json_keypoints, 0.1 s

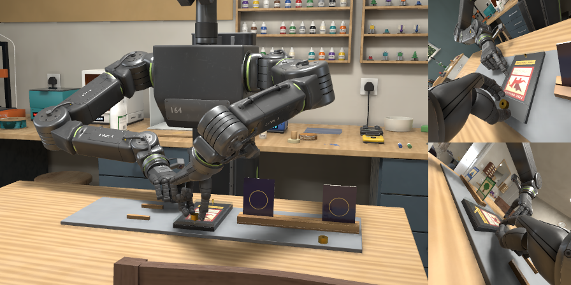R 460 84 5, 32 32 -89, 63 63 45, 0, tips 28 65 79, 24 92 102, 4 34 54, -8 32 50, -19 31 46. L 553 163 40, 0 0 -100, 49 87 0, 25, tips 13 -20 104, 20 -58 105, 5 -58 105, -8 -35 51, -18 -33 47. Base. Camera 1484 536 354, -93 -33 -17, -34 94 0
{"right": {"points": [421.5, 46.1, 112.0, 453.4, 78.2, 0.4, 466.1, 90.7, 9.4], "thumb": [27.7, 65.5, 79.5], "index": [24.3, 92.2, 101.8], "middle": [4.3, 34.0, 53.8], "ring": [-8.0, 31.9, 49.7], "little": [-18.6, 31.2, 46.0]}, "left": {"points": [553.5, 163.1, 160.1, 564.3, 183.1, 40.1, 541.8, 143.6, 40.1], "thumb": [13.2, -19.8, 104.5], "index": [20.1, -57.7, 105.0], "middle": [5.3, -58.1, 105.1], "ring": [-8.3, -34.7, 50.7], "little": [-18.5, -33.0, 46.8]}, "base": [0.0, 0.0, 0.000]}

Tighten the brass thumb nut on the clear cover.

{"right": {"points": [422.9, 46.9, 107.6, 453.4, 77.1, -4.9, 466.2, 89.8, 3.7], "thumb": [27.3, 66.1, 79.1], "index": [22.5, 75.5, 105.8], "middle": [4.3, 34.0, 53.7], "ring": [-8.2, 31.4, 50.4], "little": [-18.5, 31.2, 45.9]}, "left": {"points": [554.2, 162.8, 163.3, 557.7, 186.0, 43.4, 551.3, 140.9, 43.2], "thumb": [13.4, -19.5, 104.5], "index": [20.1, -58.0, 105.0], "middle": [5.3, -58.4, 105.1], "ring": [-8.4, -34.2, 54.0], "little": [-17.5, -33.0, 47.8]}, "base": [-0.1, 0.0, 0.000]}
